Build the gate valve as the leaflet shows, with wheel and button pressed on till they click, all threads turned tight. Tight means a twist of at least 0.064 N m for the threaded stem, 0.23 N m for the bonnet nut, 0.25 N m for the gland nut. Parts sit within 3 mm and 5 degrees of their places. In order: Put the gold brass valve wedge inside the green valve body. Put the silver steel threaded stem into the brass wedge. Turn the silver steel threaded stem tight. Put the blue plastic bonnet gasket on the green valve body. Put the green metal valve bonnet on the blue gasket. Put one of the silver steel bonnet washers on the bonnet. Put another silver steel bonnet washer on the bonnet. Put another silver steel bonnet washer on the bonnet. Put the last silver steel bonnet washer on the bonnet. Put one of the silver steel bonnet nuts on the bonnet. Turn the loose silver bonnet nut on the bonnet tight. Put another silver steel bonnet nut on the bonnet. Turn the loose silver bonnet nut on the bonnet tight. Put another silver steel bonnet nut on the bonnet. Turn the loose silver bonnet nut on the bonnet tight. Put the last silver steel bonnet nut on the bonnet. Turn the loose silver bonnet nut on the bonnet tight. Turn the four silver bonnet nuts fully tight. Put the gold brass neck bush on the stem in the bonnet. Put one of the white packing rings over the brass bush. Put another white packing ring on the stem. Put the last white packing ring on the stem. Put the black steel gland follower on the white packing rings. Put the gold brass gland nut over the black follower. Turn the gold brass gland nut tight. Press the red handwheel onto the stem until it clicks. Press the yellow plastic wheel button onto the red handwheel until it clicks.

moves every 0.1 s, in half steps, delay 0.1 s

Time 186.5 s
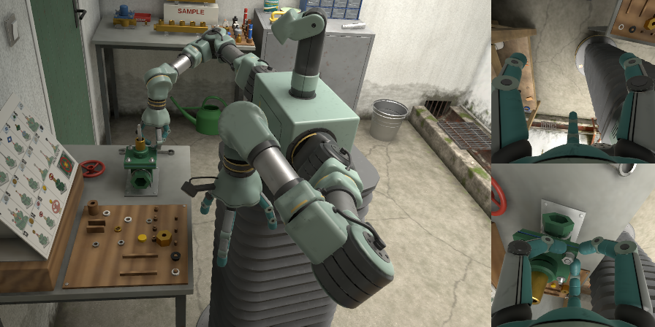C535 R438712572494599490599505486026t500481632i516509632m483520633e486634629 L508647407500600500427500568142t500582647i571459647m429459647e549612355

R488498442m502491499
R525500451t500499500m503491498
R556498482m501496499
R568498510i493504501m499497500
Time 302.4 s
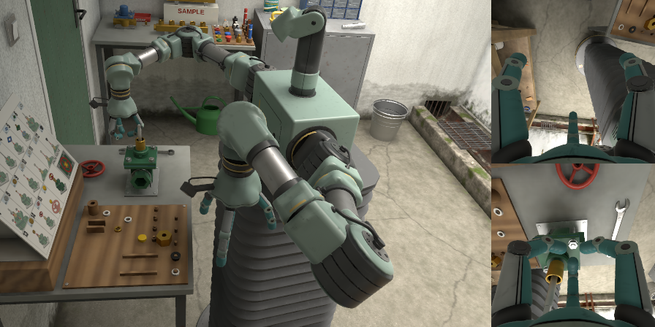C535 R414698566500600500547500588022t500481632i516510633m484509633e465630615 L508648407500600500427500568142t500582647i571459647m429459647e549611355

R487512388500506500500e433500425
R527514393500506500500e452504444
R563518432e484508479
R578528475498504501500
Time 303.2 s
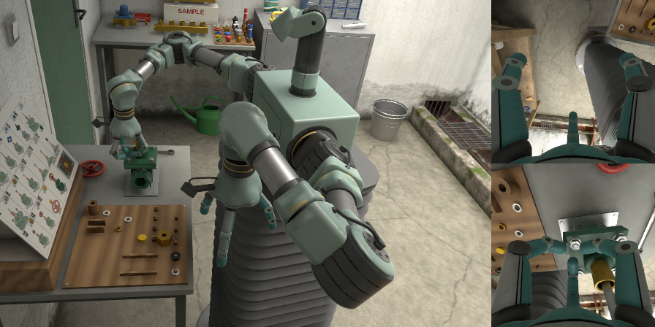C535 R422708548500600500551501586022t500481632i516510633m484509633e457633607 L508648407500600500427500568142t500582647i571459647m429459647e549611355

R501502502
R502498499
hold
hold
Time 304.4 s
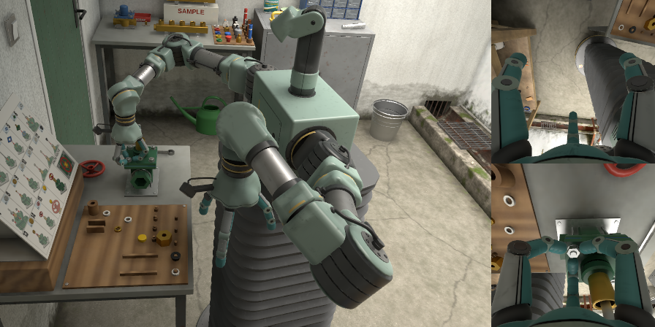C535 R422712548499600500541500591022t500481632i516510633m484509633e457635607 L507648407500600500427500568142t500582647i571459647m429459647e549611355

Rt500505500
Ri495497500m505498500
Rt500504500i496498500m505498500
Rt500504497i494496495m507496495
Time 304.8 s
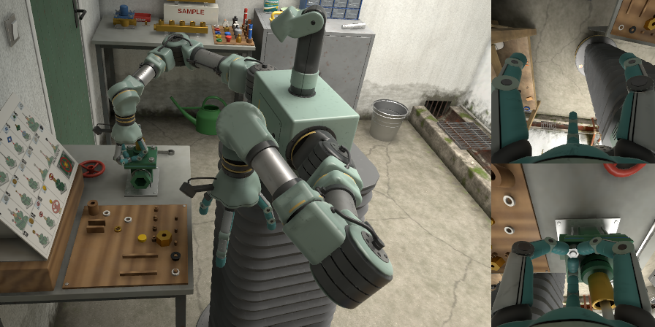C535 R422712548499600500541500591014t500485633i513508633m487508633e457635607 L507648407500600500427500568142t500582647i571459647m429459647e549611355

Rt500515488i480488481m520488481
Rt500523479i471483465m529483464
Rt500526476i469482461m531482460
R503496501500502500500
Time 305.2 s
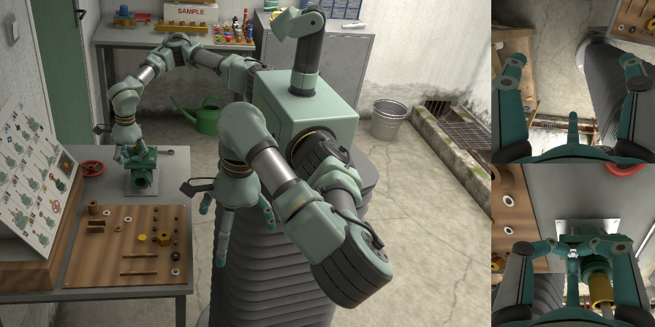C535 R422712548499600500541500591012t500486631i511508632m488506632e457635607 L507648407500600500427500568142t500582647i571459647m429459647e549611355

R503494501500512500500t500525477
R503496501500524500500
R503496501500532500500
R503496501500536500500
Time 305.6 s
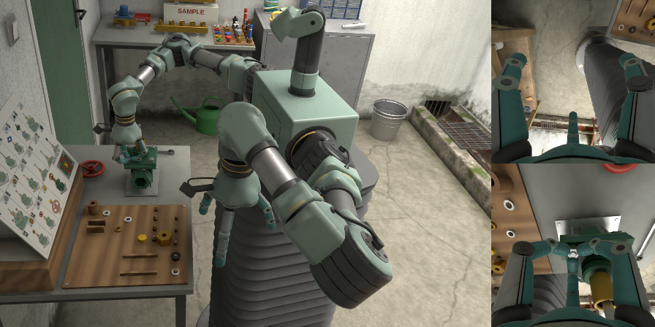C535 R422712548500600500551500586011t500487632i512508632m488507632e457635607 L507648407500600500427500568142t500582647i571459647m429459647e549611355

R503496501500536500500
R503496501500536500500
R503496501500536500500
R503496501500536500500
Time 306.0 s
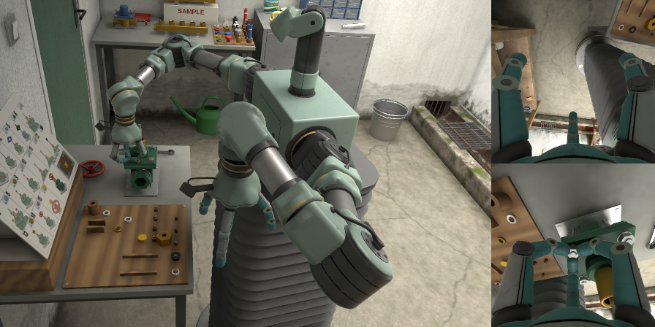C535 R422712548500600500568500573011t500487632i512508632m488507632e457636607 L507648407500600500427500568142t500582647i571459647m429459647e549611355

R503496501500526500500
hold
hold
hold
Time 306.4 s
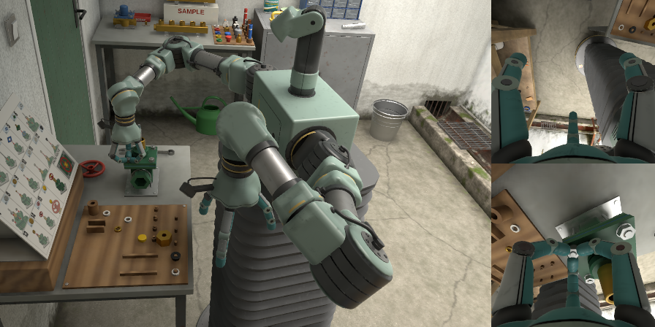C535 R422712548500600500576500565011t500487632i512508632m488507632e457637607 L507648407500600500427500568142t500582647i571459647m429459647e549611355

Rt500520483i475484472m527485471
Rt500507495i489493492m511494492
Rt500499500i500500501m500500501
Rt500498500i502501500m498501500
Rt500497500i503502500m497502500
Rt500497499
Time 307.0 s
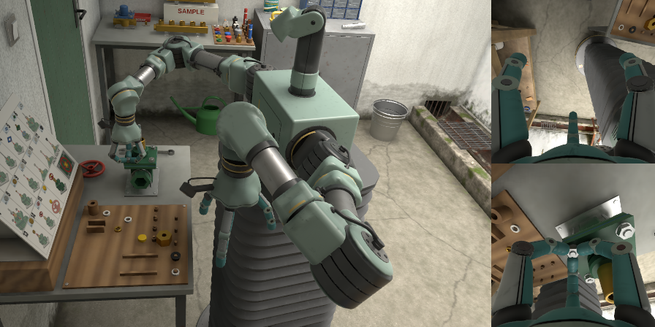C535 R422712548500600500576500565014t500485632i513508633m487507633e457637607 L507648407500600500427500568142t500582647i571459647m429459647e549611355

hold
Rt500499500i501501500m499501500
Ri501500500m499501500
Rt500500501
Ri501500500
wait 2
R500462496
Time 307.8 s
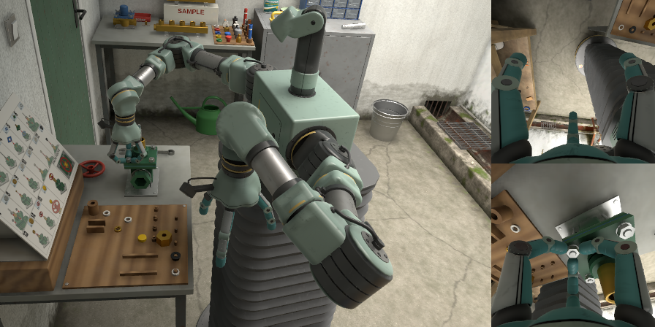C535 R422712548500600500576500565020t500482632i516509632m484509633e457637607 L507648407500600500427500568142t500582647i571459647m429459647e549611355

R495426491t500499500i501500500
R486392480501504502500
R484384477500510500500
R499378494500518500500
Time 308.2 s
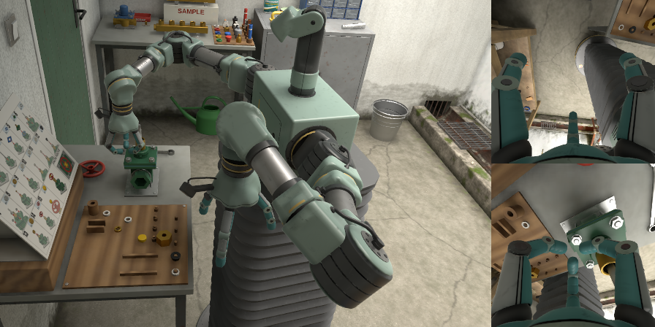C535 R420696545499600500577500563021t500481632i516509632m484509633e456630605 L507648407500600500427500568142t500582647i571459647m429459647e549611355

R519380521500524500500
R543390552500528500500
R556408571500530500500
R570446587502530499500
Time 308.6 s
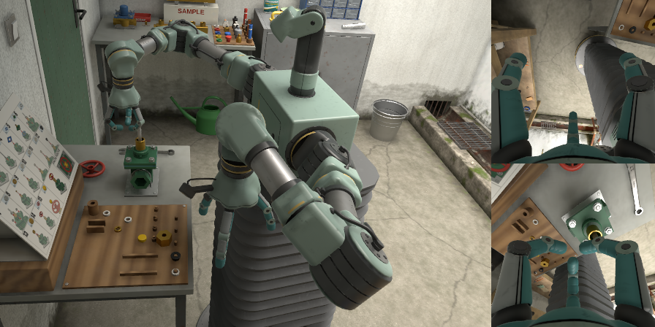C535 R425677552499600500587501550022t500481632i516509632m484509633e463622612 L507648406500600500427500568142t500582647i571459647m429459647e549611355

R575486593502528499500
R570538587501528497500
R560574574499528498500
R546604557500530500500
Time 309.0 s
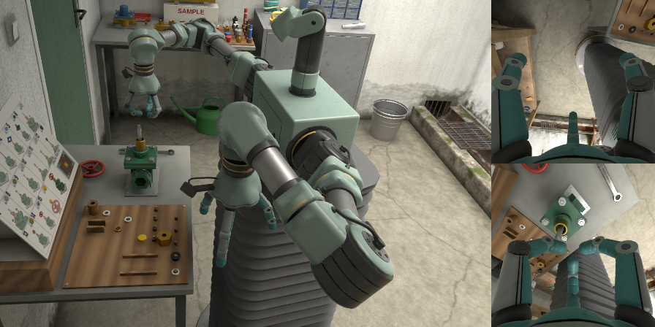C535 R436678566500600500593500536022t500481632i516509632m484509633e474625622 L508648407500600500427500568142t500582647i571459647m429459647e549611355

R535614542500530500500
R516610516500526500500
R500598496500520500500
R488578479500512500500e464510481
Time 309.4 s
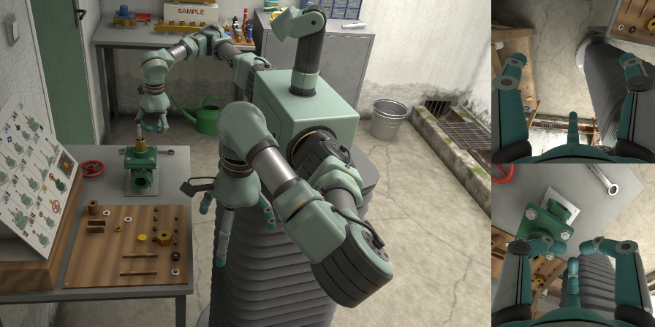C535 R441698572500600500598500519022t500481632i516509632m484509633e484632628 L508648407500600500427500568142t500582647i571459647m429459647e549611355

R485558478e460506479
R491534484
R498514492
hold
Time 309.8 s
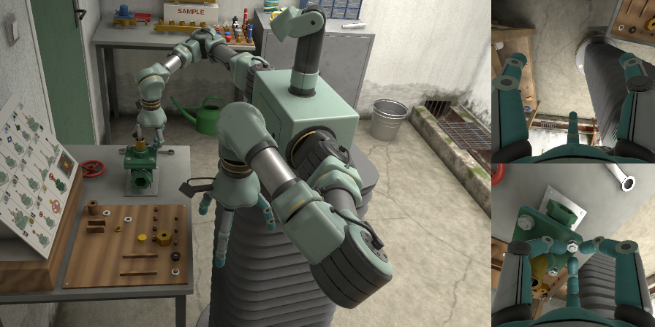C535 R439708569500600500599500515022t500481632i516509632m484509633e479634625 L507648407500600500427500568142t500582647i571459647m429459647e549611355

hold
hold
R500504500
R500510500500496500500
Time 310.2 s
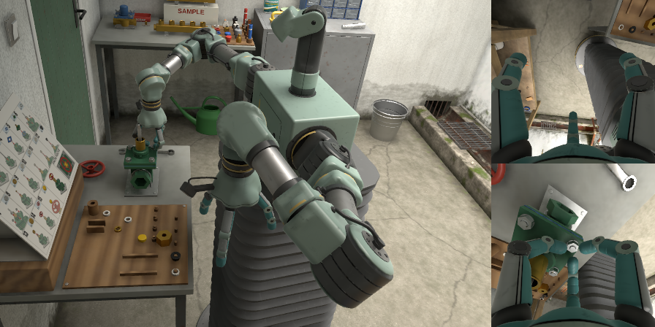C535 R439708569500600500599500515022t500481632i516509632m484509633e478634625 L508648407500600500427500568142t500582647i571459647m429459647e549611355

R501514502
R503514501500494500500
hold
hold
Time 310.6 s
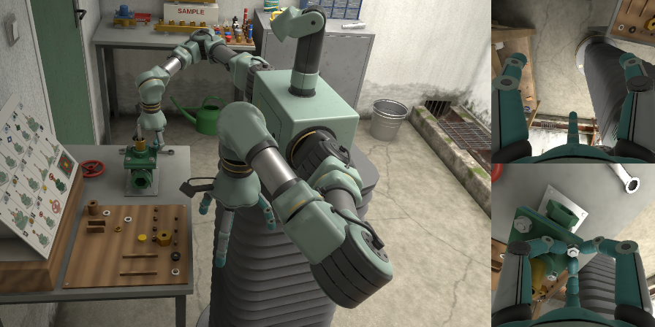C535 R439711569500600500598500518022t500481632i516509632m484509633e478634625 L507648407500600500427500568142t500582647i571459647m429459647e549611355

R502498499
Rt500504500i497498500m504498500
Rt500505500i496498500
Rm504498500
Rt500499500i498499500m500500499
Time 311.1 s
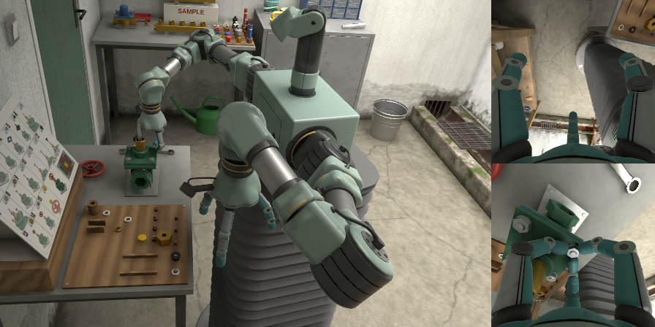C535 R439712569500600500598500518016t500484633i514508633m486508633e478635625 L507648407500600500427500568142t500582647i571459647m429459647e549611355

Rt500510493i486492489m515492488
Rt500520484i474485474m526485473
R503498501501502502500t500522481i472484469m528484470
R502498499501516502500t500520483i474485473m526485473
R502496499500530500500t500522481i473483469m529484469
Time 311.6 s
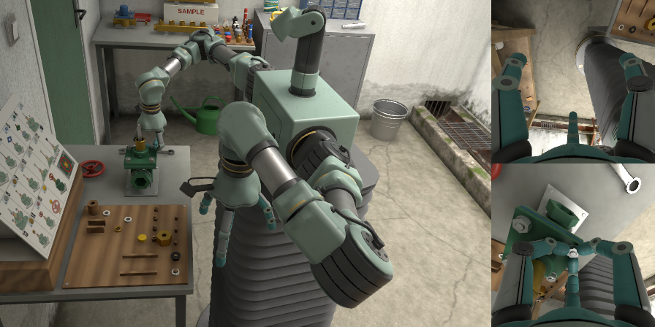C535 R439712569500600500598500518013t500485632i512508632m487507631e478635625 L507648407500600500427500568142t500582647i571459647m429459647e549611355

R502496499500540500500t500524479i473481465m532485465
R502496499500544500500t500525477i472480462m533485462
R502496499500546500500
R502496499500546500500
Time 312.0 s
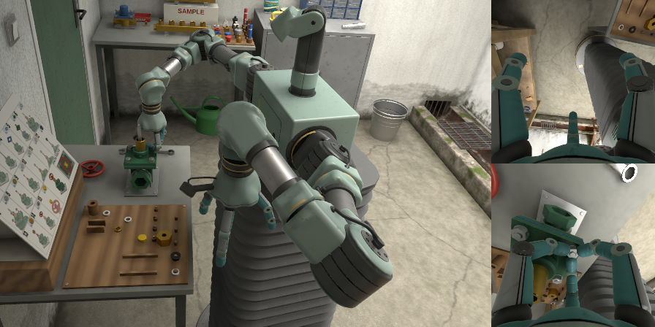C535 R439712569500600500600500495012t500486631i511509632m486505631e478635625 L507648407500600500427500568142t500582647i571459647m429459647e549611355

R502496499500546500500
R502496499502544499500
R503498501502532499500
hold
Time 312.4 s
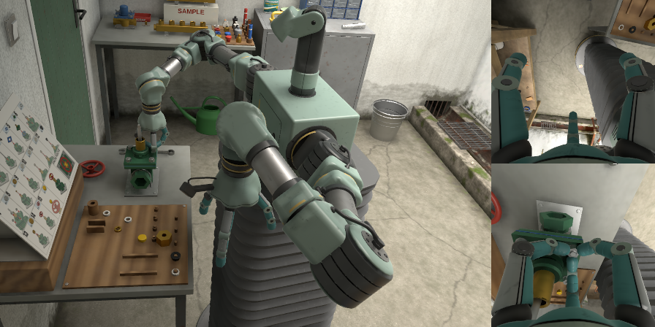C535 R439712569500600500595500468012t500486632i512508632m487506632e478635624 L507648407500600500427500568142t500582647i571459647m429459647e549611355

R503498501t500525476i470480460
hold
hold
Rt500514489i482487482m521491483
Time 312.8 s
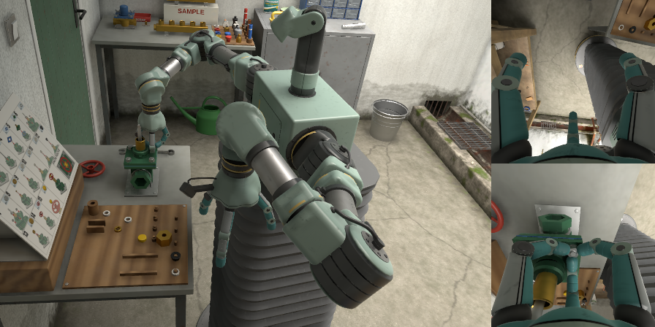C535 R439712569500600501594500465012t500486632i512509632m487505632e478635625 L507648407500600500427500568142t500582647i571459647m429459647e549611355

Rt500499500i500499500m501500500
Rt500498500i501500500m499501500
Rt500497500i503501500m498502500
Rt500497500i503502500m497502500
hold
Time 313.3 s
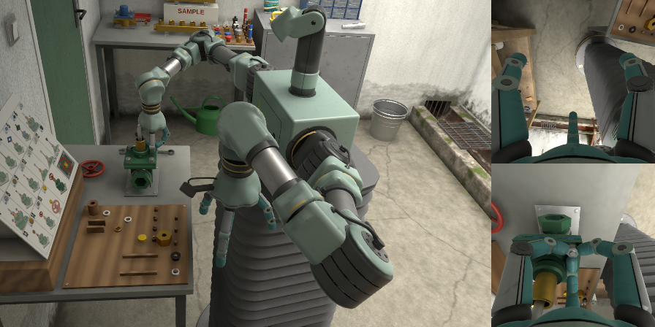C535 R439712569500600501593500464017t500483632i513509633m485506632e478635625 L507648407500600500427500568142t500582647i571459647m429459647e549611355

Rt500498500
Rt500499500i501500500m500501500
Rm500501500
Ri501499500
Rm500501500
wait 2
R504464502
R508430509
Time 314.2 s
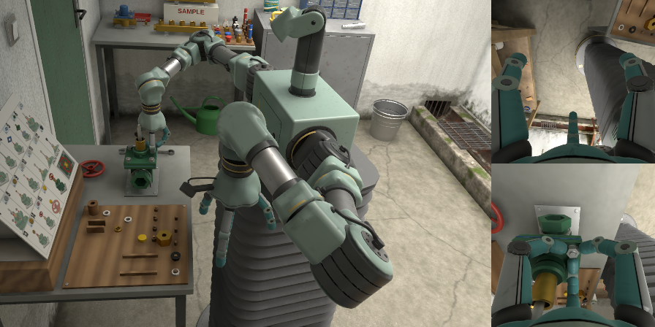C535 R439711569501600501593500464021t500481632i516509633m484509633e478635625 L507648407500600500427500568142t500582647i571459647m429459647e549611355

R514414520498494501500
R517424530500486500500
R508450526500474500500
R493474516500464500500
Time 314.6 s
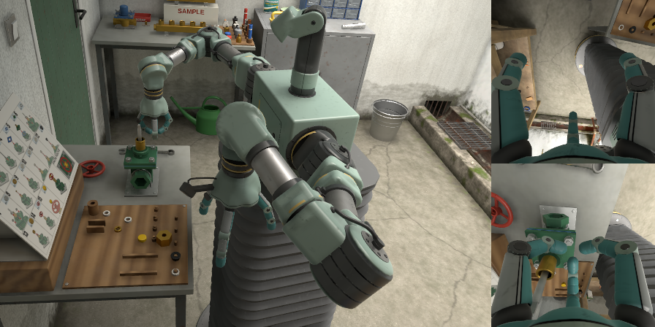C535 R441697573500600500596500471021t500481632i516509633m484509633e484633628 L508648407500600500427500568142t500582647i571459647m429459647e549611355

R482492505500458500500
R479498500500456500500
R480500497500456500500
R482500496500456500500
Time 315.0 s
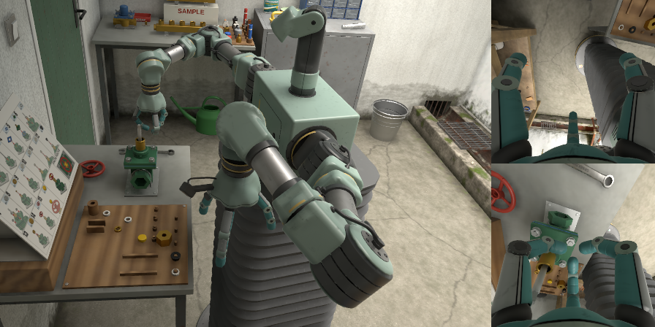C535 R437697574500600500600500498021t500481632i516509633m484509633e482632627 L507648407500600500427500568142t500582647i571459647m429459647e549611355

R482500496500456500500
R483500498500456500500e481490490 Le497500502
R481500499501456502500
R480500497501456502500
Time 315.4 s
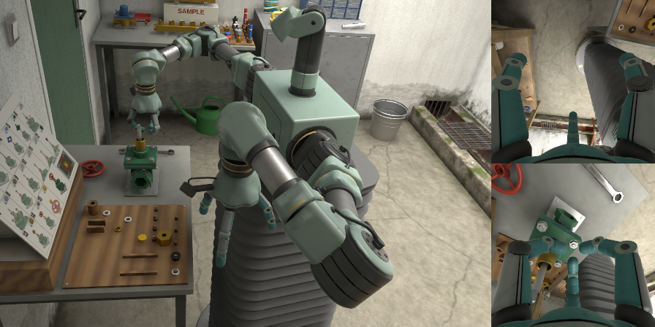C535 R433697573500600500597500525021t500481632i516509633m484509633e480631626 L507648407500600500427500568142t500582647i571459647m429459647e549611355

R480500497500456500500
R480500497500456500500
R481500499500456500500
R482500496500456500500
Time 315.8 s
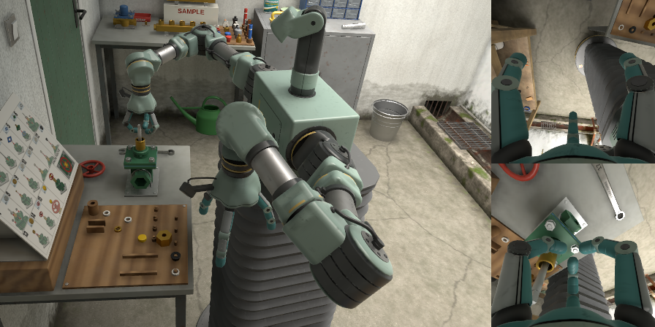C535 R430698573500600500588500547021t500481632i516509633m484509633e478631624 L507648407500600500427500568142t500582647i571459647m429459647e549611355

R482500496500456500500
R482500496500456500500
R481500499501456502500
R480500497499454503500
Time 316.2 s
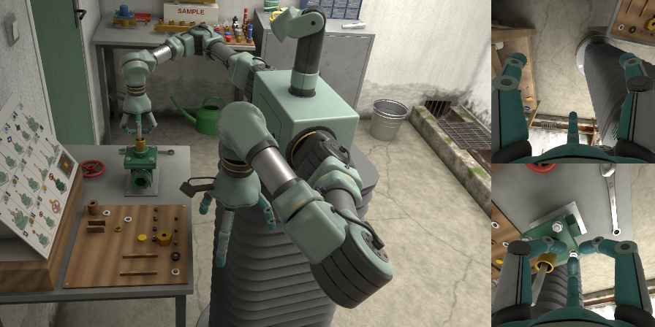C535 R426698572500600500569500572021t500481632i516509633m484509633e474630622 L507648407500600500427500568142t500582647i571459647m429459647e549611355

R480502497498456501500
R482502496500456500500
R483500498500456500500
R483500498500456500500
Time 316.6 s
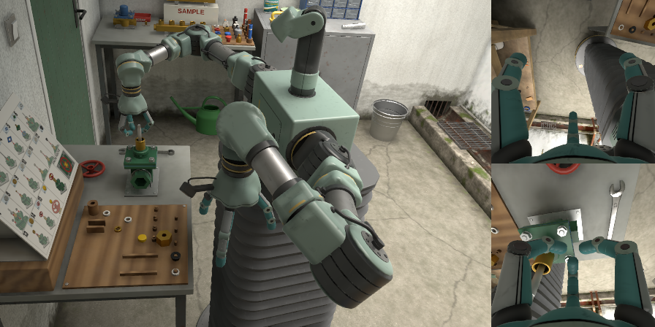C535 R422699572500600500547500589021t500481632i516509633m484509633e472630621 L507648407500600500427500568142t500582647i571459647m429459647e549611355

R483500498500456500500
R482500496500456500500
R484502495501456502500
R485502494501456502500
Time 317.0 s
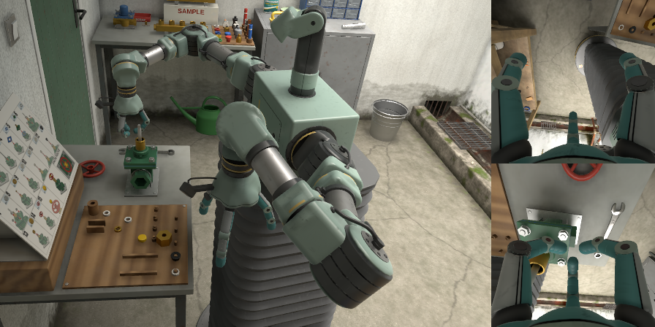C535 R418700571500600500521500598021t500481632i516509633m484509633e470630619 L507648407500600500427500568142t500582647i571459647m429459647e549611355

R490506494500456500500
R493508492500456500500
R504516486500462500500e491496492
R512524481500468500500
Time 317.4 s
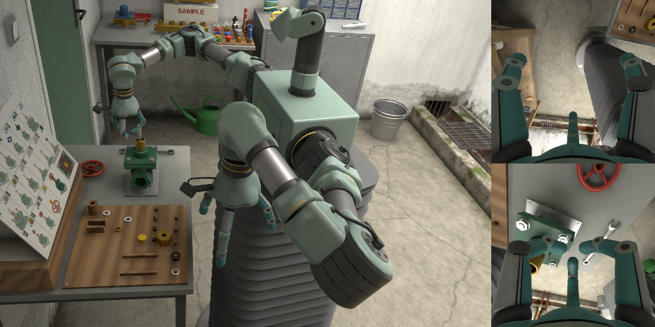C535 R417701570500600500497500600021t500481632i516509633m484509633e468629617 L507648407500600500427500568142t500582647i571459647m429459647e549611355

R521532481500480500500
R522536483
R517528490
R509514495
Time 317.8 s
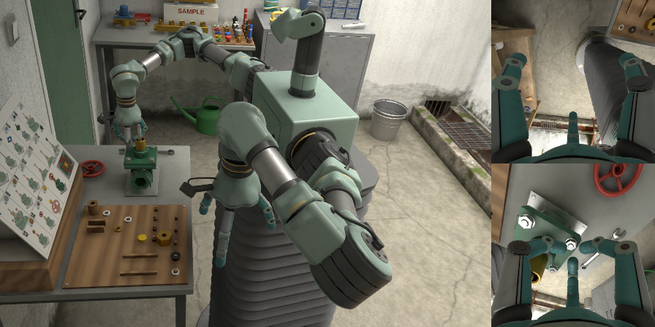C535 R420708567500600500485500599021t500481632i516509633m484509633e467631616 L507648407500600500427500568142t500582647i571459647m429459647e549612355

hold
hold
hold
R502500499500516500500
R503504501500532500500
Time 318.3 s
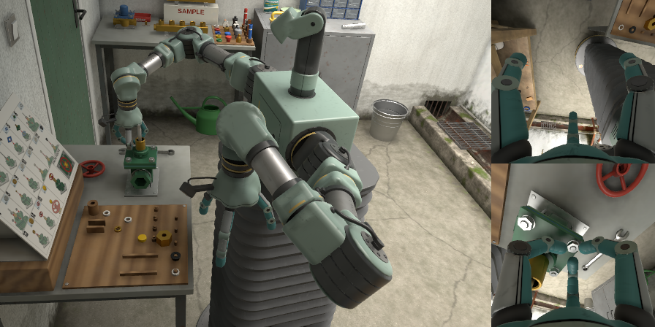C535 R420708567500600500485500599021t500481632i516509633m484509633e467631616 L507648407500600500427500568142t500582647i571459647m429459647e549612355

R503508501500542500500
R503510501498544501500
R502510499498544501500
R502508499500542500500
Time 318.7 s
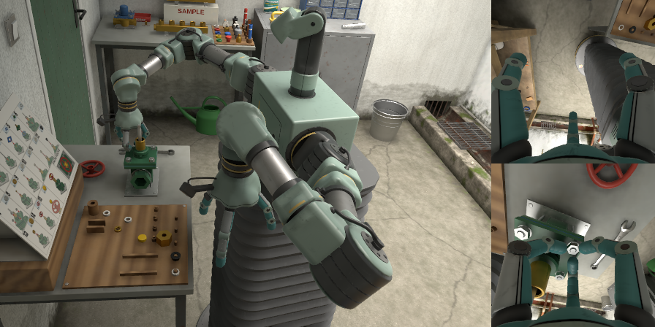C535 R420710567500600500507500600021t500481632i516509633m484509633e467632616 L507648407500600500427500568142t500582647i571459647m429459647e549612355

R503506501500530500500
hold
hold
hold
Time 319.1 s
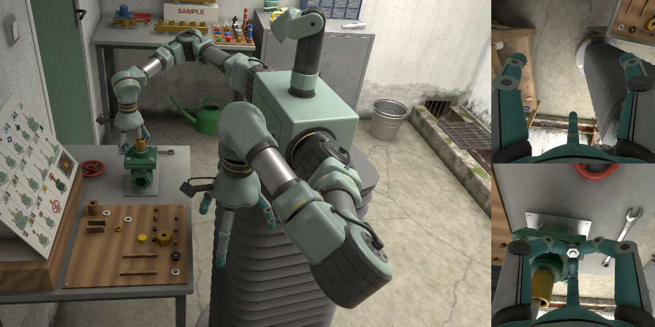C535 R420712567500600500527500596021t500481632i516509633m484509633e467633616 L507648407500600500427500568142t500582647i571459647m429459647e549612355

Rt500504500i496498500m504498500
Rt500505500i496497500
Ri496497500m504498500
Rt500499500m504498500
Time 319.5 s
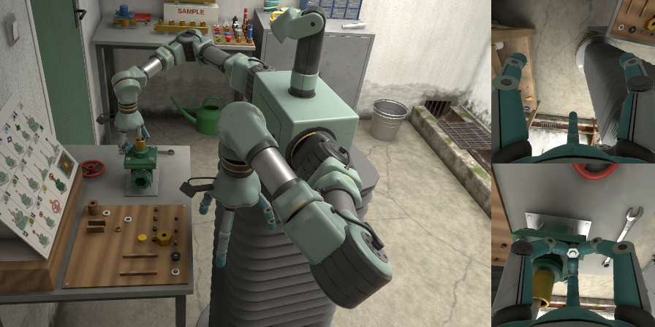C535 R420712567500600500527500596014t500484633i513508633m487507633e467633617 L507648407500600500427500568142t500582647i571459647m429459647e549612355

Rt500504497i493496495m507496495
Rt500516488i479488480m520488481
Rt500525479i470483464m529483465
R502496499t500523481i470483465m528484468
R502496499500502500500t500520484i473484471m525486473
R502496499500512500500m526485472
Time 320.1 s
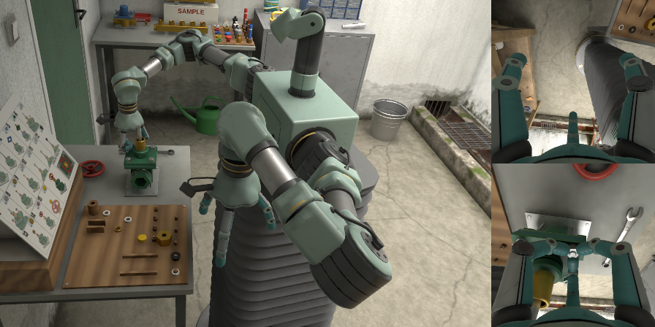C535 R420712567500600500527500596012t500486631i512507632m488507632e467633616 L507648407500600500427500568142t500582647i571459647m429459647e549612355

R502496499500524500500
R502496499500532500500t500522482i471483467m528484468
R502496499500532500500t500524478i470482462m530483463
R502496499501522502500t500525477i469481459m531482460
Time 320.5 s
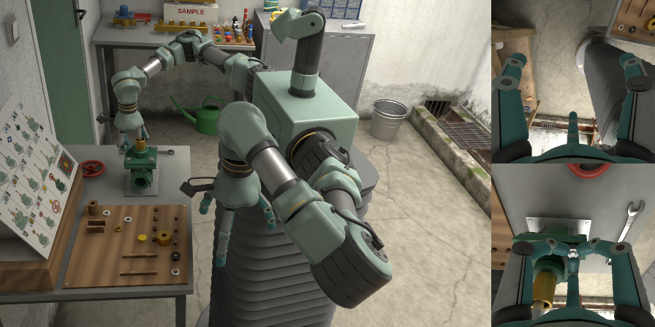C535 R420712567500600500540500592012t500486631i512507632m488507632e467634616 L507648407500600500427500568142t500582647i571459647m429459647e549612355

hold
hold
hold
hold
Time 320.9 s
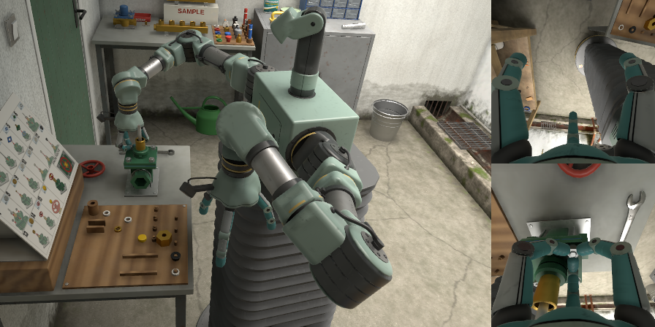C535 R420712567499600500546500589012t500486631i512507632m488507632e467634617 L507648407500600500427500568142t500582647i571459647m429459647e549612355

hold
hold
R502494499
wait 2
Rt500514490i480488482m520488483
Rt500499500i499500500m501500500
Rt500498500i501500500m499500500
Rt500497500i502501500m498501500
Rt500496499i503502499m497502499
